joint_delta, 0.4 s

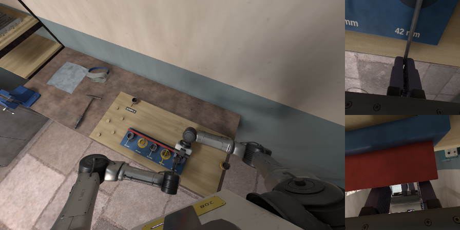R joints 8 30 -53 104 80 -81 89, 209 -55 75, -59 57 -57, -70 -72 0, 42. L joints 44 14 -120 120 31 -85 78, 130 21 61, -1 0 -100, -69 -72 0, 4. Torso joints 557. Base. Head -19 69. Camera 213 -18 830, 34 -12 -93, -33 -95 0

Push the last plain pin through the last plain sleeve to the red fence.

R500500500499500501498490 L503493506491504501495496 B500500500
